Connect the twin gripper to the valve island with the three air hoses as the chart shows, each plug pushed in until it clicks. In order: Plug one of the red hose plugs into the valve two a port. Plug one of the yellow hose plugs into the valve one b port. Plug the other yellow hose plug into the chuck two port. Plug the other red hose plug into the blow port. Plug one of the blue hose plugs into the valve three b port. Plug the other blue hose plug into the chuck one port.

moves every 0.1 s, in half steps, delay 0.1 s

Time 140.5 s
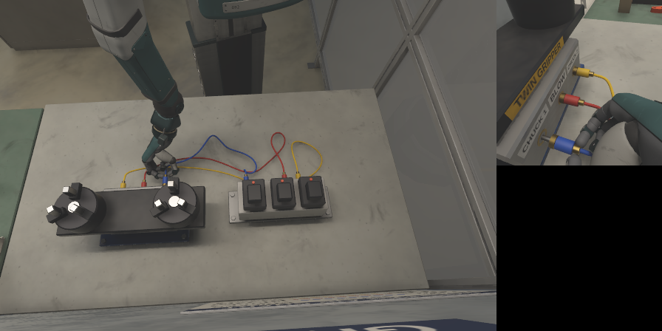C567 R442703325534575443408540497006t518529606i519557608m506544574e451566357

Rt501514494i502489492m500500497
Rt502521489i504483487
Rt502521489i503481486m500500497
Rt502521488m500500497
Ri503479485m500500497
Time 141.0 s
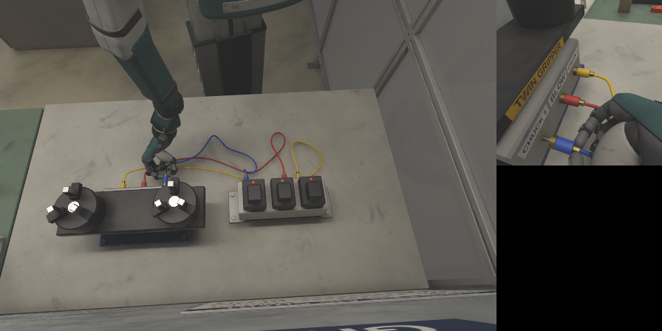C567 R443703325534575443408540497000t517535606i519555608m506544570e451566357

Rt503516490i504483488m500500497
Rt503517489i504482487m500500497
Ri504482487m500500497
Rt503518489m500500497
Ri504481486m500500497
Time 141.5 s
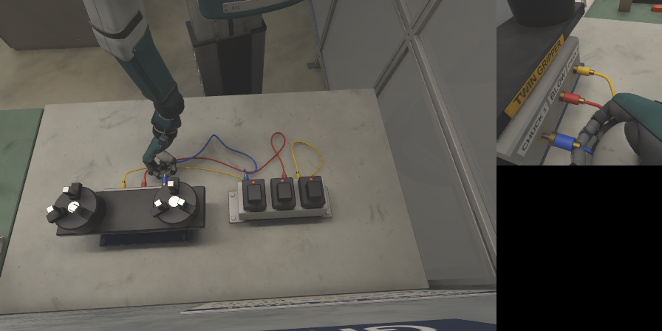C567 R443704325534575444408540497000t517538605i519553607m507544566e451566357

hold
hold
Rt503518489i504480486m500501499
hold
R497494497
R497494490t503519488
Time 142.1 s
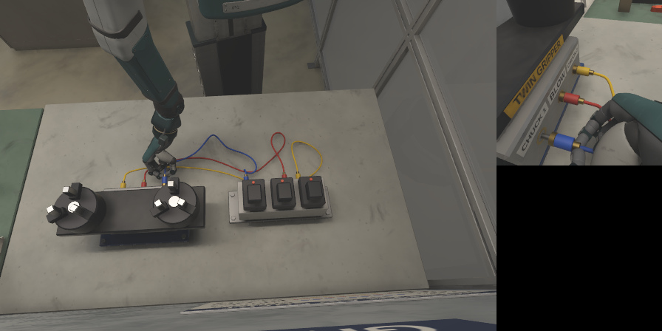C567 R443704325534575444408540497000t517538605i519552608m507545563e451566357

R496494486
R497494482
R496494478499498502500
R495494474499496502500
R495494472
